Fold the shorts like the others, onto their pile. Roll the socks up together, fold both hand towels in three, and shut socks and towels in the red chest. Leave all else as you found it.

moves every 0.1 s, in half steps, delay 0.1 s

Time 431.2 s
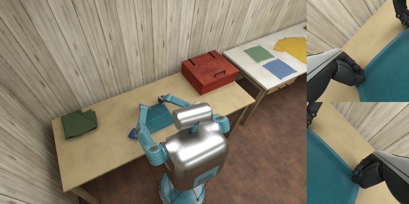C552 R504870538497600505450494587000t516542622i521557625m504556624e574809470 L459869517498600506537507407000t515463625i521448626m504448626e466809420

R502510498i499490496m500496498
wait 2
R502506496500500500500 L498504496
R503500494 L499500494500500502500
R505492492502502500500 L501494490
R505484490 L501486488502500502500
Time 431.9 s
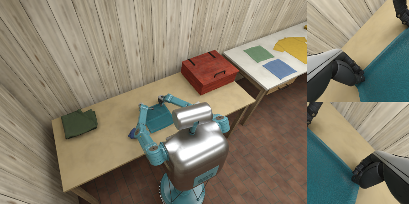C552 R504869538497600505450494587000t516542622i521557625m504555624e575810470 L459869516497600506536507407000t514463625i520449626m504448626e466810419

R505478486506500505500 L503478484506498503500
R510474483508500505500 L510476481508500503500
R512474477510500505500 L512474477510500505500
R512474473511500507500 L512474473512500505500
R515476469511500507500 L515476469512500505500
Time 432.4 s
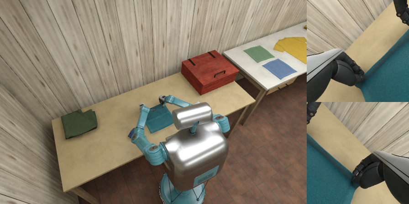C552 R507863533493599512451486586000t516542622i521557625m504555624e584815470 L461863511494599513537514408000t514463625i520449626m504448626e460815411

R517476467511500507500 L517478467512500505500
R517480465511500507500 L517480467514500505500
R515484469511500507500 L515484469512500505500
R510492481 L508492481508500503500
Ri499489496 L503498494
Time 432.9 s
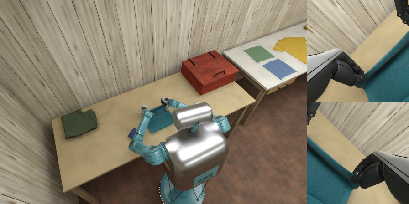C552 R510857525486596523453473584000t516542622i521557625m504555624e596822466 L465857503490597524536526410000t514463625i520449626m504448626e455822401

hold
hold
hold
hold
R505488484506498503500 L509490485504500502500
R513478471512498505500 L517480471510500503500
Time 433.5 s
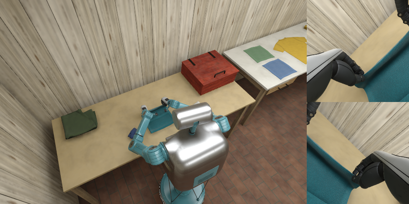C552 R511857525486596523453473584000t516542622i521557625m504555624e597823466 L465857503490596525536527411000t514463625i520449626m504448626e455822400

R517480463514500505500 L519480464514500505500e487516463
R517486463513500507500e536516483 L519486464514500505500
R517492463511500507500e536514481 L519492464514500505500
R519494462511500507500e534516479 L519492462514500505500
R519498462511500507500 L517496461512500505500
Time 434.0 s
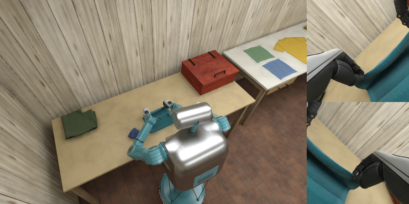C552 R514853516481592534454461580000t516542622i521557625m504555624e606827462 L469853495486592535534538414000t514462625i520449626m504448626e453827390

R519500464512500505500 L517502463512500505500
R517504463510500505500 L517504463512500505500
R517508463509500507500 L519508462510500505500
R519510464511500507500 L519510464510500505500
R519512462512500505500 L519512464512500505500
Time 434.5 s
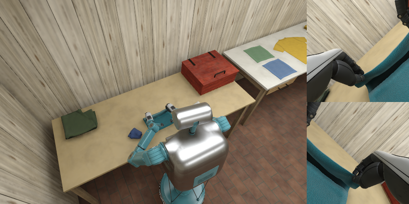C552 R520853506475586544457450575000t516542622i521557625m504555624e614832454 L475853484482587546532550419000t514462625i520448626m504448626e454832380

R517514461510500505500 L517514463512500505500e506510460
R517516463510500505500 L517516463510500505500
R517516467510500505500t501511496 L517516467510500505500
R515518469509500507500 L517518467510500503500
R515520471508500505500e520506474 L515520469510500503500
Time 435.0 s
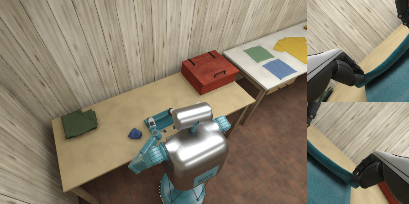C552 R524856496471581552460441570000t516542622i521557625m504555624e621835444 L479856474478581554530559425000t514462624i520448626m504448626e456835369

R514524473508500505500e518504478 L512524473508500503500
R512526475508500505500 L510528475508500503500
R510528479506500503500 L510528477506500503500
R508526483506500503500 L510524483506500503500
R507522487 L507522487506500503500
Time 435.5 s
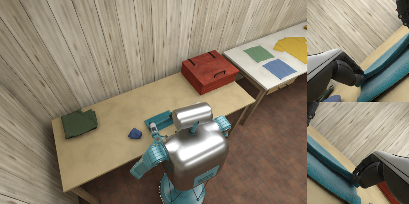C552 R527863490468576557462435566000t516543622i521558625m504555624e625837437 L482863468476576560528565429000t514462624i520448626m504448626e459837361

R507518489502500502500 L505518490
R503512492502500502500 L503512492502500502500
R500506496 L502506496
R500502498
hold
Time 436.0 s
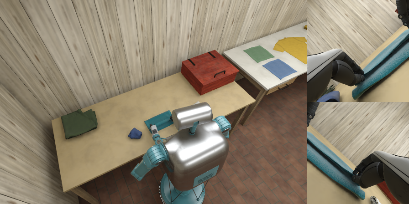C552 R528866488467574558463433564000t516543622i521558625m504555624e626838434 L483866466475574562527567431000t514462624i520448626m504448627e461838358

hold
R500498502 L500498502498500498500t503481493i499515494
R500494502498500498500t500504498i500495497m500501499 L498494502t502489496i500507497m500502497
R498492504t500490501i500506500m500510501 L498492504498500498500t502504499i502492500m500489499
R498492504496500498500t499480502i500513500m500515501 L498492504t502515500i502482500m500480500
R498492504t499479502i500514501m500514501 L500492504498500500500t501518501i501481500m500482500
